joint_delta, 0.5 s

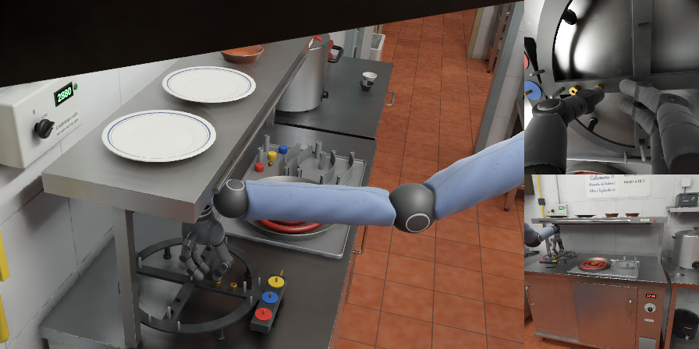R joints 50 7 -1 47 24 -106 5, 1002 -380 86, -12 3 -99, 83 -55 -12, 21, tips 0 -22 176, 15 21 178, -15 21 178. Torso joints 937. Base. Camera 1082 769 1070, -15 -85 -51, -99 14 5

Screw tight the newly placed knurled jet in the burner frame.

R515523378462843457881502t500499502i500500500m500500500 B500500500
